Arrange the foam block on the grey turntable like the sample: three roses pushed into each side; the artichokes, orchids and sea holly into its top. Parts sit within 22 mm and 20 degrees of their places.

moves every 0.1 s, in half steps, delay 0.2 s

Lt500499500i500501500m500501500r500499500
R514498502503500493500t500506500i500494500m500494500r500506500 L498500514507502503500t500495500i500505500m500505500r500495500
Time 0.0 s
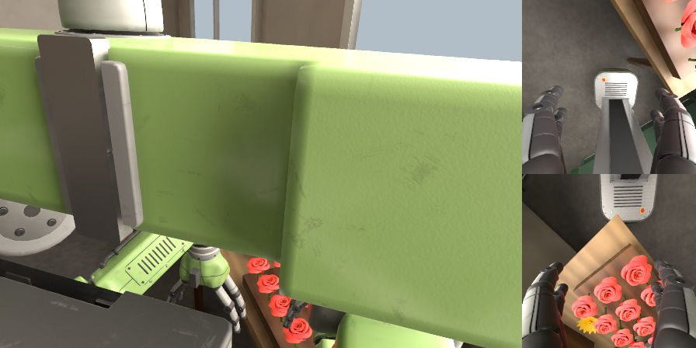C524 R538637376500600500404500529126t518426647i518574647m482574647r482426647e526600304 L477637383500600500596500471126t518574647i518426647m482426647r482574647e426600331

R535494507504502482500t500512500i500489500m500489500r500511500 L493500537515506507500e511514512
R561488513508504470500t500511500i500489500m500489500r500511500 L489498567524510512500t500495500i500505500m500505500r500495500
R585480518512504459500t500509499i500489499m500489499r500510499 L484496593535514517500t500497500i500504500m500504500r500496500
R604466521516506447500t500506500i500489500m500489500r500511500 L484486618544516520500t500497500i500505500m500505500r500495500
R618450520519506437500t500505500i500489500m500489500r500511500 L485474637552520524500t500497500i500504500m500504500r500496500
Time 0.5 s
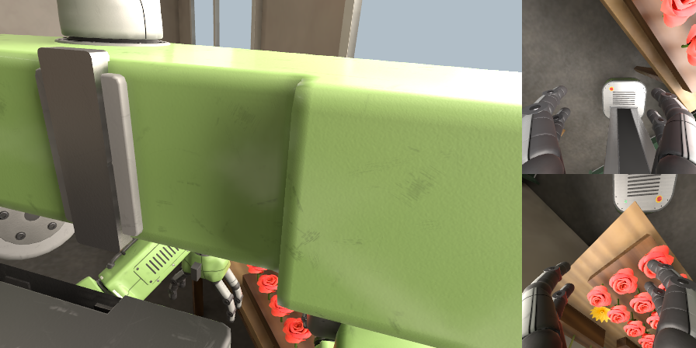C524 R551635379520598505407517531106t518439647i518561647m482561647r482439647e526602305 L474637397492598517593513466119t518568647i518433647m482433647r482567647e430603335

R622430518519508431500t500505500i500488500m500488500r500512500 L490456643554522527500t500497500i500504500m500504500r500496500
R618412516520508429500t500507500i500489500m500489500r500511500 L495442642556522529500t500497500i500504500m500504500r500496500
R606396510520508429500t500508500i500489500m500489500r500511500 L501430638558522529500t500497500i500504500m500504500r500496500
R593382502518508430500t500508500i500495500m500495500r500505500 L508418633558524529500t500497500i500504500m500504500r500496500
R578372495517508428500t500509500i500495500m500495500r500505500 L515406623556526529500t500497500i500504500m500504500r500496500
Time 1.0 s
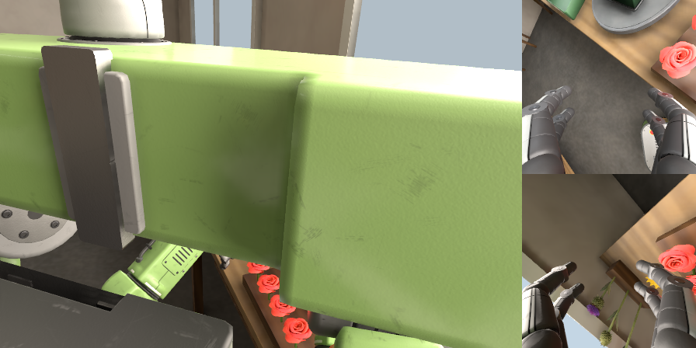C524 R584615384572567517434561544080t518449647i518544647m482544647r482455647e526609306 L472625436478575562578552465107t518563647i518439647m482439647r482561647e439609345

R563364489516508429500t500509500r500503500 L522396615556526529500t500497500i500504500m500504500r500496500
R545358484513506429500t500501500i500493499m500493499r500507499 L531388604557526530500t500497500i500504500m500504500r500496500
R532354479513506429500t500513498i500475495m500475495r500525495 L539382595555528532500t500497500i500504500m500504500r500496500
R515350477509506427500t500501500i500498500m500498500r500502500 L549376585555528534500t500496500i500504500m500504500r500496500
R497348475506506426500t500502500i500506501m500506501r500495501 L557374575556530536500t500496500i500504500m500504500r500496500
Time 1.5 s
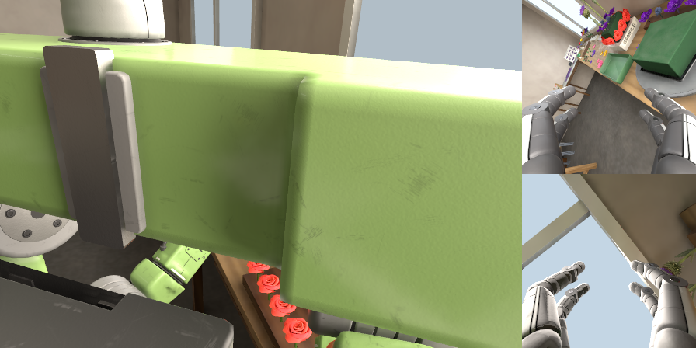C524 R600577381598509517483581556058t518459647i518533646m482533646r482466646e526613307 L479596468481530593552584483097t518558647i518445647m482445647r482555647e447610355

R476352478502506427500i500513502m500513502r500487502 L567374562554532537500t500496500i500504500m500504500r500496500
R462354478496506424500e498504497 L576372551554534540500t500497500i500505500m500505500r500495500
R444362484490506421500 L587374538553536543500t500497500i500505500m500505500r500495500
R427372491482506421500 L595380525554538547500t500497500i500505500m500505500r500495500
R418390503476508423500 L604392511554540550500t500496500i500505500m500505500r500495500
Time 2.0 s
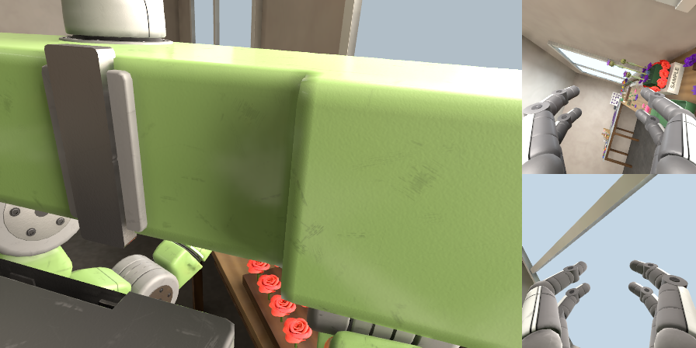C524 R593536376583446513540574554061t518461647i518538647m482538647r482461647e526615307 L499561485507480598518597518085t518552647i518451647m482451647r482549647e453606367

R417414518467512427500 L607410501552540551500t500496500i500505500m500505500r500495500
R424440531460514435500 L603426492548540552500t500496500i500505500m500505500r500495500
R437466543456516443500 L593446482545538552500t500496500i500505500m500505500r500495500e498402528
R452484547454518450500 L584464473539536551500t500496500i500505500m500505500r500495500e498410528
R476504545456520463500 L568488475531532546500t500496500i500505500m500505500r500495500
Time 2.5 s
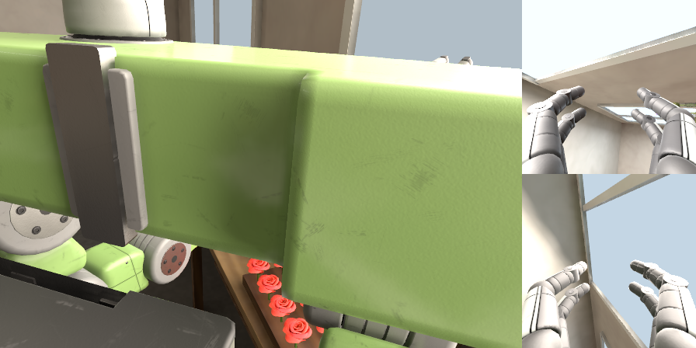C524 R573515383541414530583549527062t518461647i518539647m482539647r482461647e526617308 L527538485553455572488580559073t518547647i518458647m482458647r482542647e456590376

R495518541458520473500e505522514 L552502477526528543500t500496500i500505500m500505500r500495500
R501522539459520478500 L546510479522526541500t500495500i500505500m500505500r500495500
R522536541450528482500 L546520474525530548500t500495500i500505500m500505500r500495500
R551554542441536483500e509516516 L543534471530536562500t500495500i500505500m500505500r500495500e504464546
R577572528437542491500e505500504 L525556470531538569500t500495500i500505500m500505500r500495500e500470552
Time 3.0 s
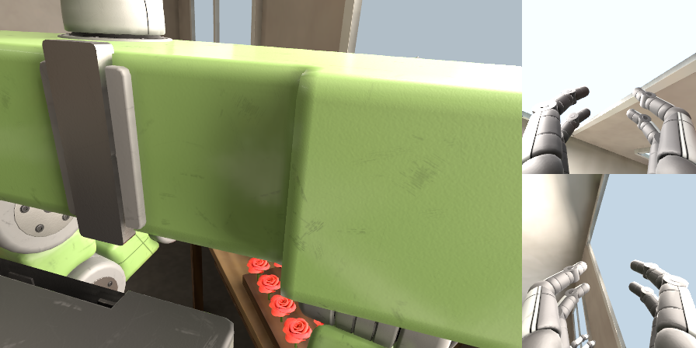C524 R573522397530426561595527486062t518461647i518539647m482539647r482461647e528623312 L545540477588472540478551583058t518539647i518466647m482466647r482534647e456576384

R599582507437548499500e502500496 L503572470528538573500t500495500i500505500m500505500r500495500e498464548
R609584480445552506500e498496494 L477582475525536576500t500495500i500505500m500505500r500495500e495464548
R611580462451552511500e499494496 L451586481524534577500t500495500i500505500m500505500r500495500e494460546
R599568453459546512500 L422588488521534576500t500495500i500505500m500505500r500495500e491462546
R581554448469540512500e499494498 L398586492518532579500t500494500i500505500m500505500r500495500e489458543
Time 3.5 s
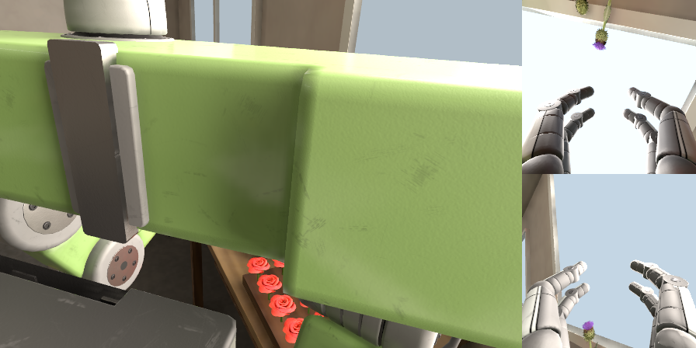C524 R601544395561463570578509438062t518461647i518539647m482539647r482461647e529624311 L541562470595530508487514598043t518532647i518472647m482472647r482527647e455568396

R560540454478532511500e500500500 L378578499516530577500t500494500i500505500m500505500r500495500e487456537
R543528464486524508500 L365570501514528574500t500494500i500505500m500505500r500495500e490464534
R522514479491514504500e504502505 L371552502510524565500t500494500i500505500m500505500r500495500e489466525
R506504491e502500503 L386536503507520554500t500494500i500505500m500505500r500495500
Re500496500 L412522502504514539500t500494500i500505500m500505500r500495500e497476510
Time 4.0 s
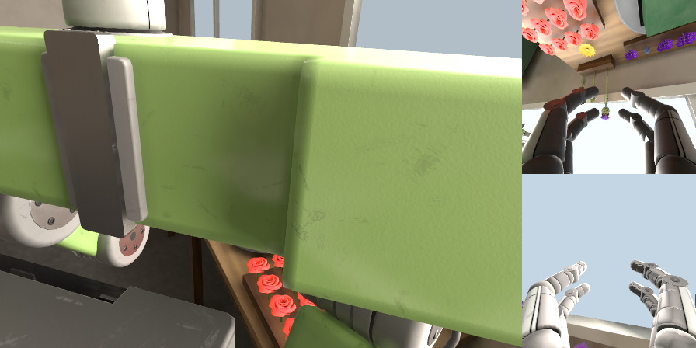C524 R614553387576477560562502422062t518461647i518539647m482539647r482461647e529623311 L512581471563578497506500600029t518523647i518479647m482479647r482521647e452560403

L436516500503510528500t500494500i500505500m500505500r500495500e498492514
L463510500503506518500t500494500i500505500m500505500r500495500
Lt500494500i500506500m500506500r500494500
L498498497500500503500t500494500i500506500m500506500r500494500
R500500497 Lt500494500i500506500m500506500r500494500
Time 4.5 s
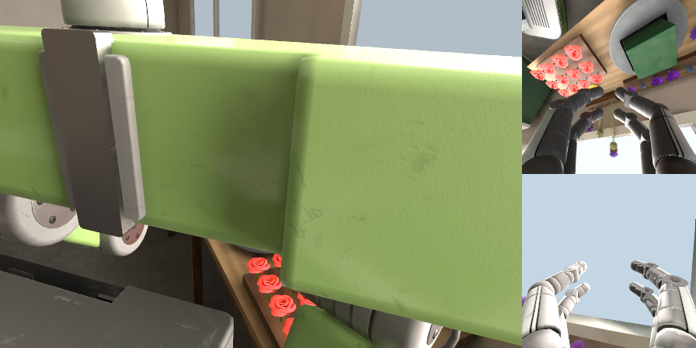C524 R614553386577478560562502422062t518461647i518539647m482539647r482461647e529623311 L497585472544590495514499599012t518514647i518486647m482486647r482514647e450557405

Lt500494500i500506500m500506500r500494500
Lt500494500i500506500m500506500r500494500
Lt500497499i500505498m500505498r500495498
R498498497 Lt500487494i500518491m500518491r500482491
R496496495 L498500494t500480489i500529483m500529483r500471483
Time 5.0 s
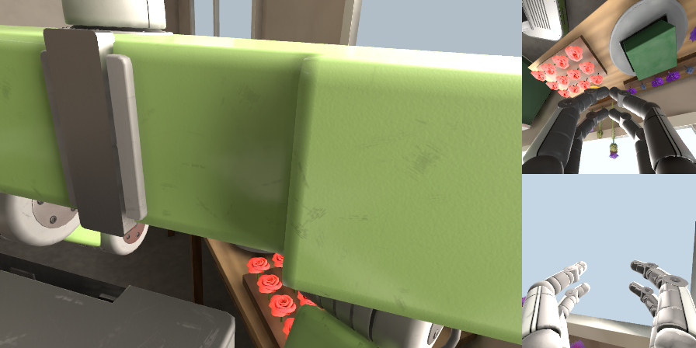C524 R614553386577478560562502422062t518461647i518539647m482539647r482461647e529623311 L496585472543590495513499599000t518507647i518493647m482493647r482506647e450557405

Lt500487494i500518491m500519491r500481491
L499498496t500496498i500507497m500507497r500493497
Lt500498498i500504498m500504498r500496498
Lt500498498i500504498m500504498r500496498
Li500504498 B501502500
Lt500497499m500504498r500496498 B503508498
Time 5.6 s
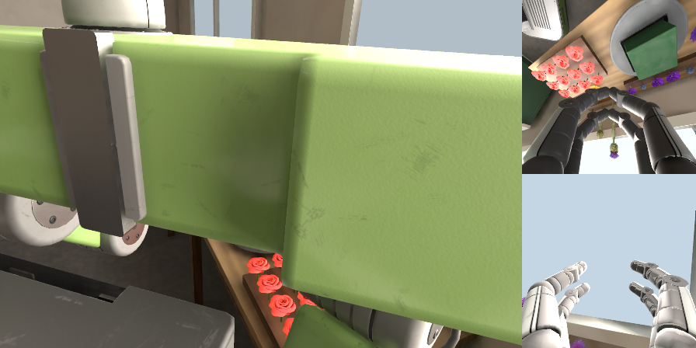C524 R614553386577478560562502422062t518461647i518539647m482539647r482461647e529623311 L497585471543590495513499599000t518506646i518494646m482494647r482506647e450557405

B508518496
B513529493
B517538491
Lt500497498 B520546489
B523553488
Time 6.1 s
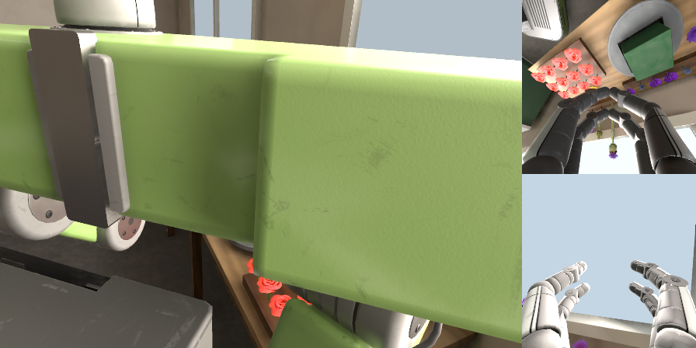C524 R609553389578478559561503421062t518461647i518539647m482539647r482461647e519623318 L493585476543590494515499599000t518507646i518494646m482494646r482506646e443557414

B525558487
Lt500498499i500503498m500504498 B527560486
B527560486
B526560486
B524556487
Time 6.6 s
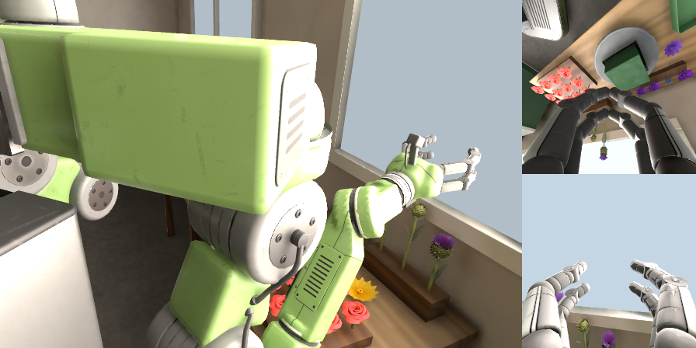C524 R587553405580478555557502418062t518461647i518539647m482539647r482461647e495623338 L475585498543590492520499598000t518507646i518494646m482494646r482506646e423557437

Lr500497498 B523551488
B520545490
B516536492
Lm500503498 B511527494
B507516496
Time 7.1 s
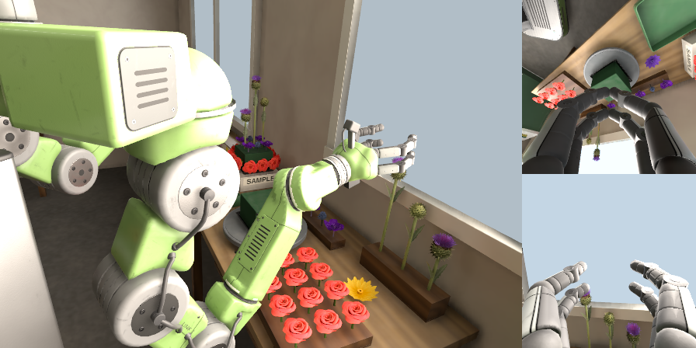C524 R568553421583478551553502415062t518461647i518539647m482539647r482461647e474623356 L460585518543590490524500597000t518507646i518494646m482494646r482507646e407557458

hold
hold
hold
hold
hold
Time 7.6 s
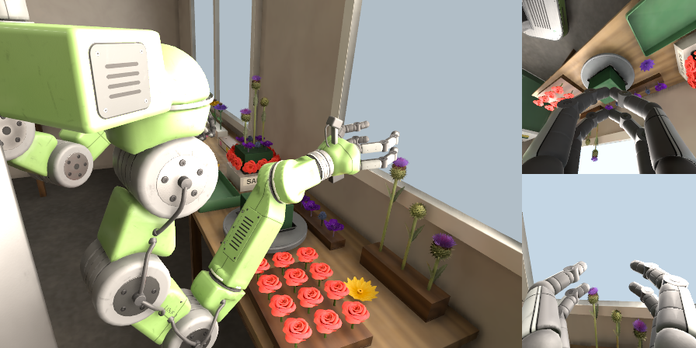C524 R565553423583478550552502415062t518461647i518539647m482539647r482461647e471623358 L458585521542590490525499597000t518507646i518494646m482493646r482506646e405557461

R494498505
hold
hold
hold
hold
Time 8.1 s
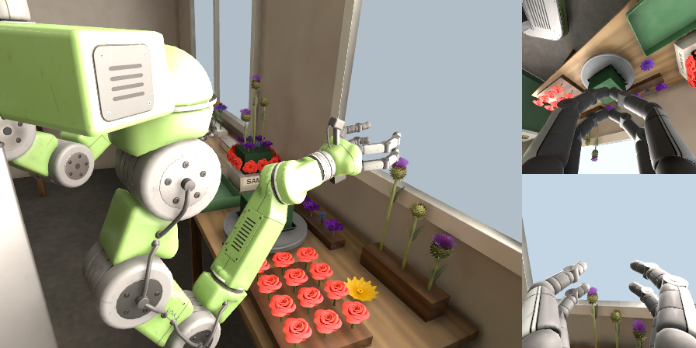C524 R565553424583478551552502415062t518461647i518539647m482539647r482461647e471623359 L458585522542590490525499597000t518507646i518494646m482493646r482506646e405557461

hold
R499506498e501508502 L499506498e501506502
R497516500e501518502 L497518500e501518502
R497528500e502530503 L497530500e501530502
R499538498e501540502 L499538498e501540502
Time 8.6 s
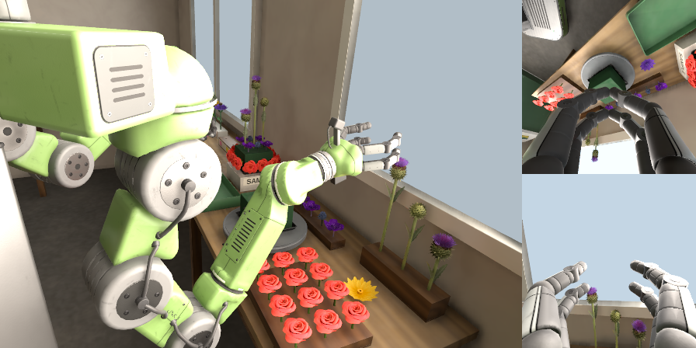C524 R565554423583478551552502415062t518461647i518539647m482539647r482461647e471625358 L458586521542590490525499597000t518507646i518494646m482493646r482506646e405559461

R499548498e499544498 L498546497e501548502
R499554498e495546496 L498552497e500552500
R498550497e496546498 L498550497e501550502
R498544497e501546502 L498542497e501544502
R498544497e502546503 L499542498e501544502
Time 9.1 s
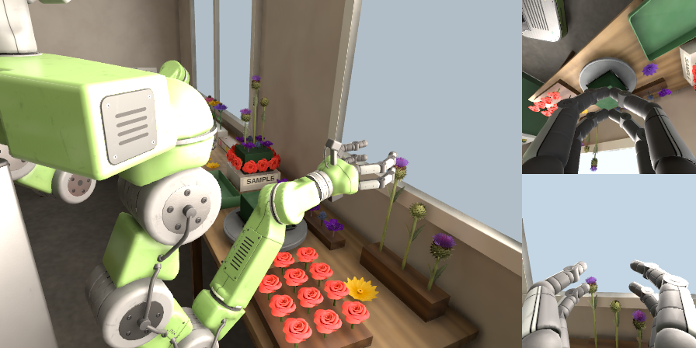C524 R565567424583478551552502415062t518461647i518539647m482539647r482461647e470636358 L458599522542590490525499597000t518507646i518494646m482493646r482506646e405571461

R499544498e502546503 L499544498e501546502
R500542497e504544502 L499544498e501544502
R500540497e502542503 L498540497e501542502
R499540498e501542502 L498538497e501542502
R498540497e501542502 L498540497e501542502
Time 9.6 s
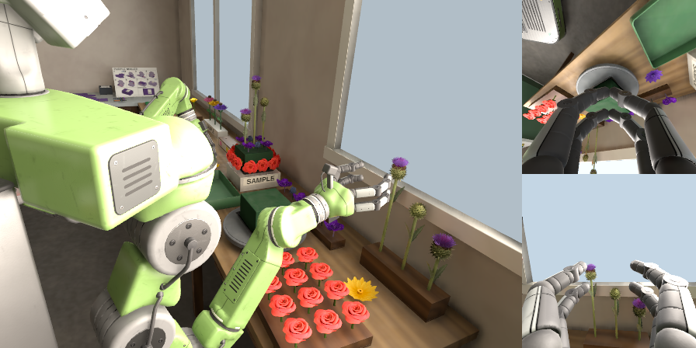C524 R565579423583478551552502415062t518461647i518539647m482539647r482461647e470648358 L458611522542590490525499597000t518507646i518494646m482493646r482506646e405583461

R498540497e501542502 L499542498e501542502
R499540498e501542502 L499540498e501542502
R499540498e501542502 L499540498e501542502
R499540498e501542502 L499540498e501540502
R499538498e504542502 L498536497e501538502
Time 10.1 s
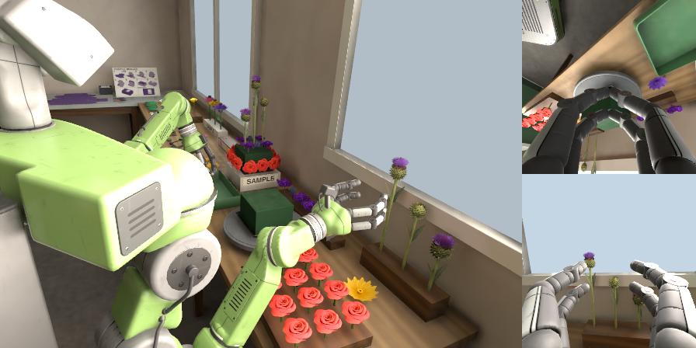C524 R565590423583478551552502415062t518461647i518539647m482539647r482461647e470660358 L458622522542590490525499597000t518507646i518494646m482493646r482506646e405595461

R499528498e507538507 L498528497m500504499e501532502
R498516497e510528507 L499518498e502522503
hold
R499500498
hold
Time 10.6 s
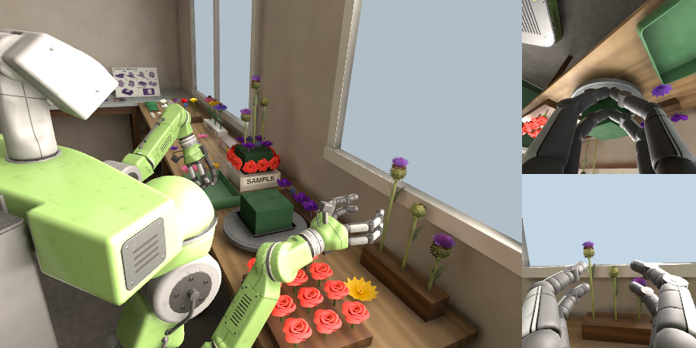C524 R565598423583478551552502415062t518461647i518539647m482539647r482461647e472668359 L458630522542590490525499597000t518507646i518494646m482494646r482506646e405602461

hold
hold
R507502520499510506500 L514508492496494505500
R516504543500522510500 L531520488495486511500
R527506564499534516500 L548538488494484512500
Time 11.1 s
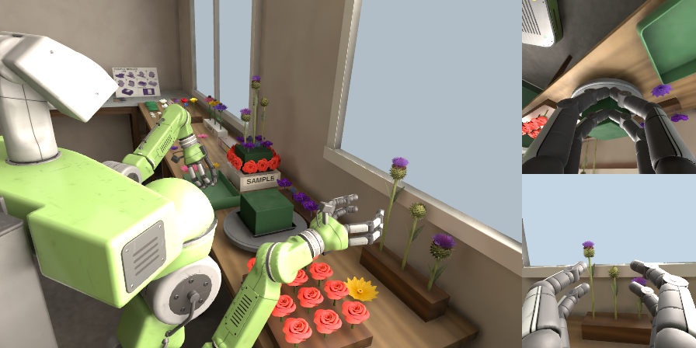C524 R566598425585479548550503413062t518461647i518539647m482539647r482461647e473668360 L459631521541590489523501597000t518507646i518494646m482494646r482507646e406602461

R538510576496540522500 L557550486493486510500
R553520573493542527500 L561562485500482503500
R567530558488540531500 L561566483508476494500
R572532527488524521500 L554562478510480493500
R567526501491506509500 L543546481508488494500
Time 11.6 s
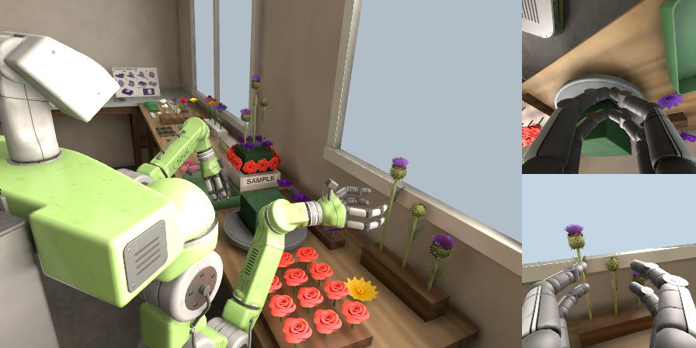C524 R579604442599500516516504401062t518461647i518539647m482539647r482461647e488659387 L475645518538592494506503600000t518507646i518494646m482494646r482507646e414612457

R499494498500500500500 L484482499498504501500
L467464506
Li500504499
hold
hold
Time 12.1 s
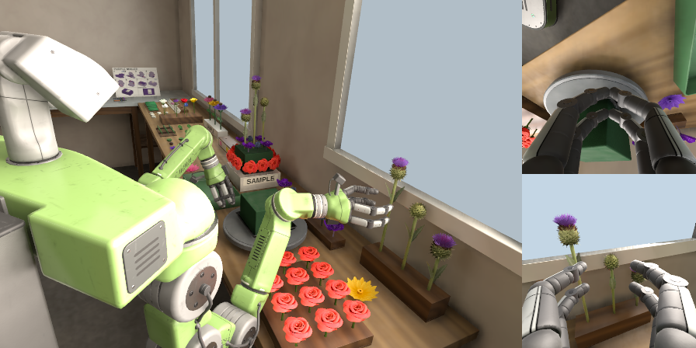C524 R580604443599502514514504401062t518461647i518539647m482539647r482461647e489658389 L476647517539592496505503600000t518507646i518494646m482494646r482507646e414614456

Lt500497499
hold
hold
hold
hold
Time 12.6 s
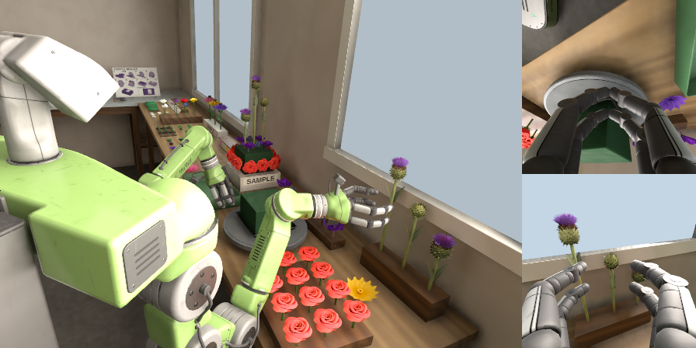C524 R580604443599502514514504401062t518461647i518539647m482539647r482461647e489658389 L476646517539592496505502600000t518507646i518494646m482494646r482507646e414613457

hold
hold
R498500497 Lt500498499
Re496496495 L497500500e500498503
R499500498e494490492 Le500496500
Re493486490 Le499492498
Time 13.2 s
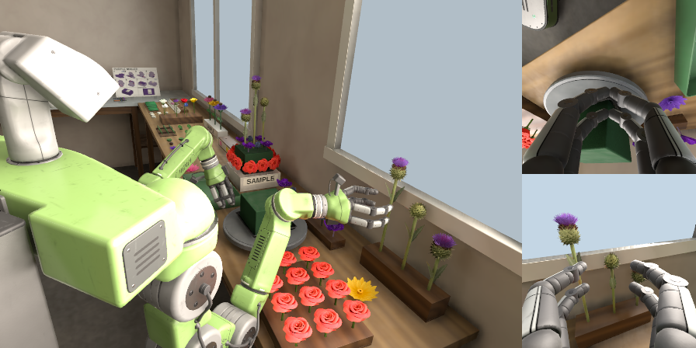C524 R580604443599502514514504401062t518461647i518539647m482539647r482461647e489657388 L476647517539592496505503600000t518507646i518494646m482494646r482507646e414613457

Re492486489 L498500497e499490498
Re492482486 Le498490497
Re492480486 Le499488498
Re492482486 L499500498m500503499e499488498
Re493484487 Le499490498
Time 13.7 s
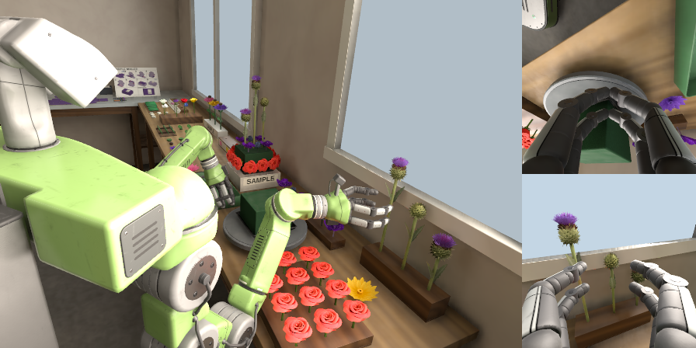C524 R580604443599502514514504401062t518461647i518539647m482539647r482461647e487653385 L476647517539592496505502600000t518507646i518494646m482494646r482507646e414610456

Re496484491 Le499490498
Re496486491 Lm500503498e499490498
Re497486492 Le499492498
Re497488492 Le500492500
Re496488495 Le500492500
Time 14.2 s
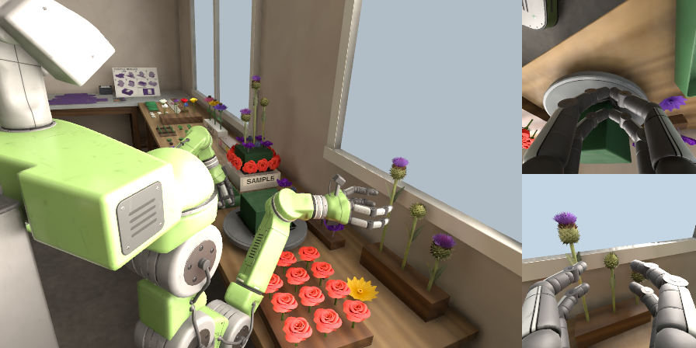C524 R580604443599502514514504401062t518461647i518539647m482539647r482461647e485649382 L476647517539592496505502600000t518507646i518494646m482494646r482507646e413608455

Re496490495 Le500492500
Re498490497 Le500494500
Re498492497 Le500494500
Re499492498 Le500494500
Re499492498 Le500494500
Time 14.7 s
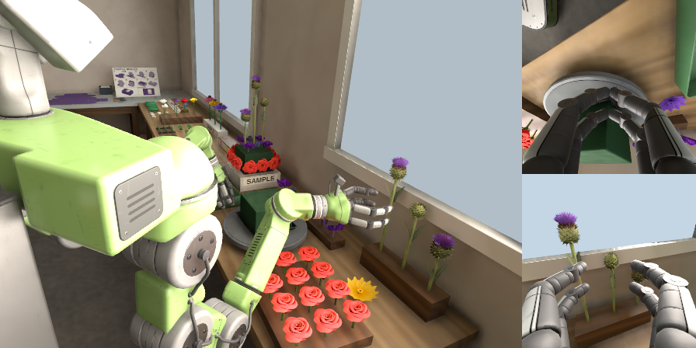C524 R580604443599502514514504401062t518461647i518539647m482539647r482461647e484646380 L476647517539592496505503600000t518507646i518494646m482493646r482506646e413606455

Re499492498 Le500494500
Re499494498 Le500494500
Re499494498 Le500496500
Re499494498 Le500496500
Re499494498 Le500494500
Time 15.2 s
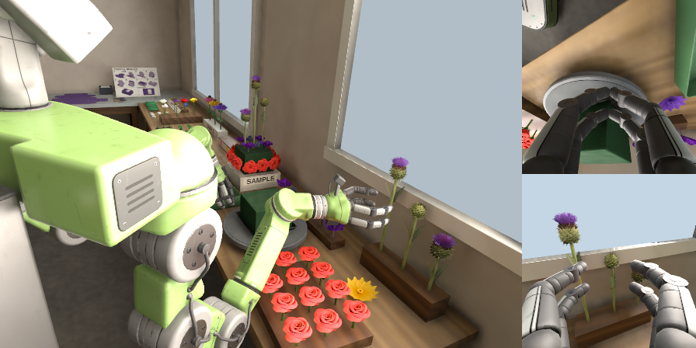C524 R580604443599502514514504401062t518461647i518539647m482539647r482461647e483644379 L476647517539592496505502600000t518507646i518494646m482493646r482506646e413605455

Re500494500 Le500494500
Re500494500 Le500496500
Re500496500 Le500496500
Re500496500 Le500496500
Re500496500 Le500496500
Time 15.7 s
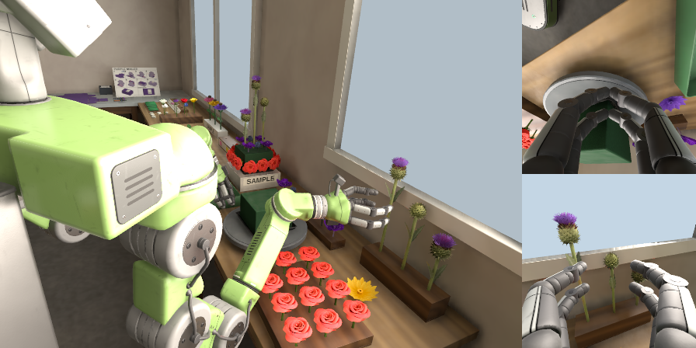C524 R580604443599502514514504401062t518461647i518539647m482539647r482461647e483643378 L476647517539592496505502600000t518507646i518494646m482493646r482506646e413604454

Re500496500 Le501496502
Re500496500 Le501498502
Re500496500 Le501498502
Re498488497
Re498490497 Lm500504499e500490500
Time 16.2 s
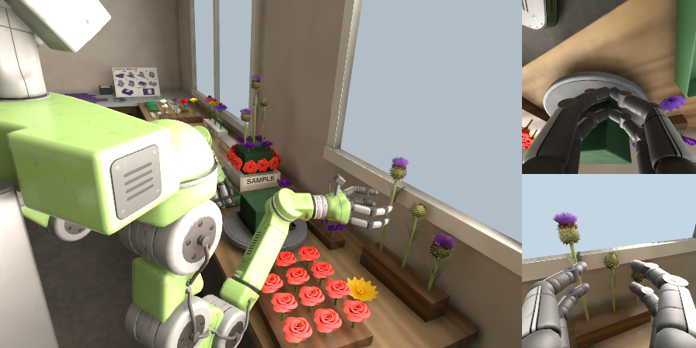C524 R580604443599502514514504401062t518461647i518539647m482539647r482461647e482642378 L476647517539592496505502600000t518507646i518494646m482493646r482506646e413604454

Re498486497
Re496484495 L498498497
R499496498
Re499490498
hold
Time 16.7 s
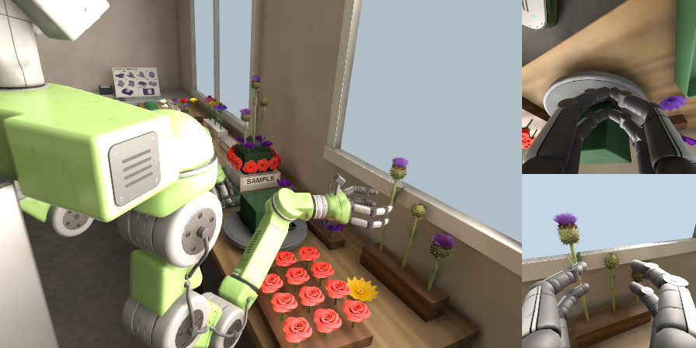C524 R580604443599502514514504401062t518461647i518539647m482539647r482461647e481638376 L476646517539592496505502600000t518507646i518494646m482494646r482506646e413601454

hold
hold
hold
hold
hold
hold
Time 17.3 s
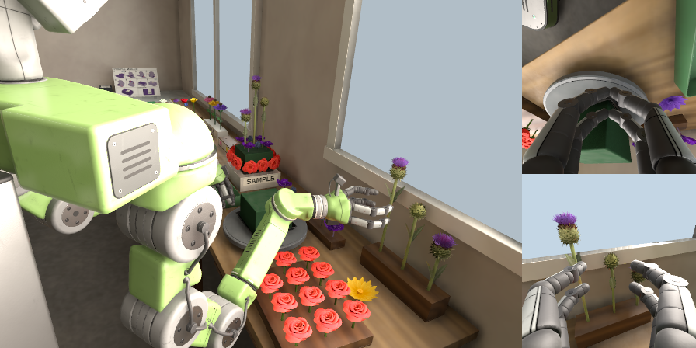C524 R581604443599502514514504401062t518461647i518539647m482539647r482461647e481638376 L476647517539592496505502600000t518507646i518494646m482494646r482506646e413601454

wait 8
L506506495502498499500
L514514492503496498500
L521522488503494498500
L523524488503494498500
L516524491
L504520495
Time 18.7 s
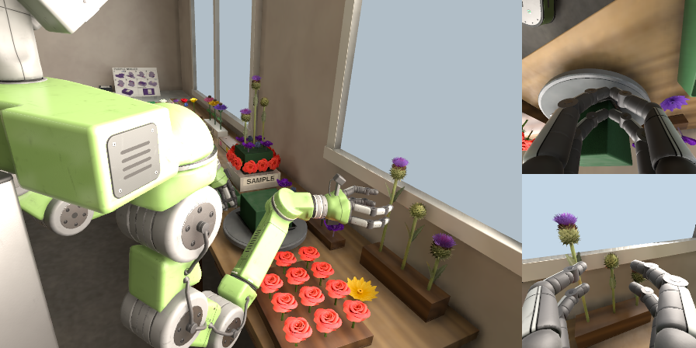C524 R581604443599502514514504401062t518461647i518539647m482539647r482461647e481638376 L479650516540592499502501600000t518507646i518494646m482494646r482506646e414604451

L500518497
L499516496
L496510488500492500500m500503499
L492508476500484500500
L492508461500478500500t500487494i500517491m500516492r500482491
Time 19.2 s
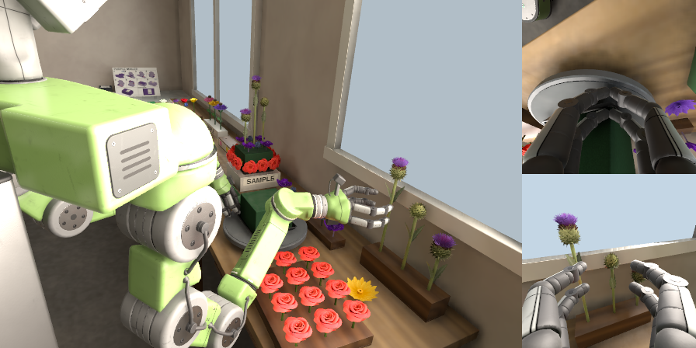C524 R580604443599502514514504401062t518461647i518539647m482539647r482461647e481638376 L481654515541591500500500600000t518507646i518494646m482494646r482507646e414607450

L492508451498474501500t500478487i500530480m500529481r500469480
L494508447498472501500t500473483i500536474m500534475r500462474
L500506448498470501500
L504506448498470501500
L508504447498470501500m500532477
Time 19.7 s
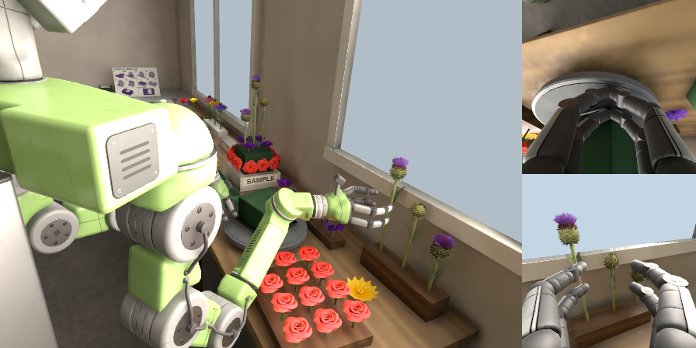C524 R580604443599502514514504401062t518461647i518539647m482539647r482461647e481638376 L480655506540591510477499597000t518505645i518495645m482498644r482507646e410615437

L512504449498470501500
L516506451498470501500r500461474
L520506453500470500500t500474485i500536475m500533477
L523506454500470500500
L527506456498470501500
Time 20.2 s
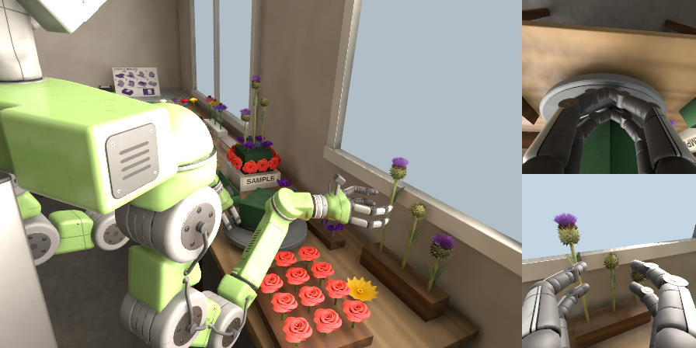C524 R580604443599502514514504401062t518461647i518539647m482539647r482461647e481638376 L483655494535591521450500586000t518504645i518495645m482498644r482507646e409619426

L531506458498470501500t500475484i500537474
L535506460498470501500
L537506463497470500500r500460473
L538506467497470500500
L540506471500470500500
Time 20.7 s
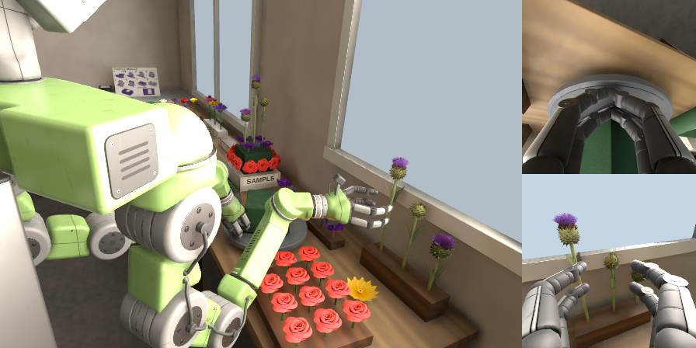C524 R580604443599502514514504401062t518461647i518539647m482539647r482461647e481638376 L490655484528591530427500568000t518504646i518495646m482499644r482508646e414618421

L540506476500472500500
L538506480498476501500
L529506486498480501500
L520506490498486501500
L508506494
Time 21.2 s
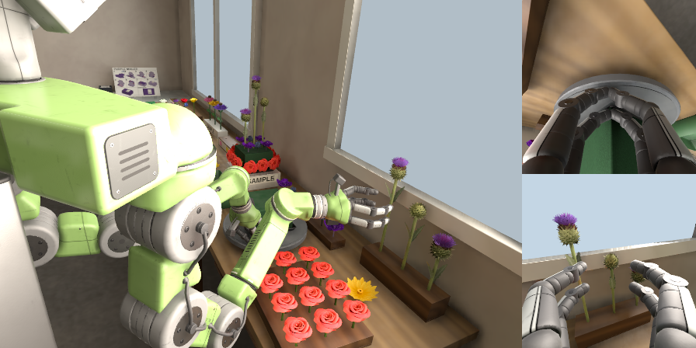C524 R580604443599502514514504401062t518461647i518539647m482539647r482461647e481638376 L501655478519591536412500547000t518504646i518495646m482499644r482508647e423614419

L502502496
L498490494499500498500
L496474488
L493464480500500500500m500533476
L490464475
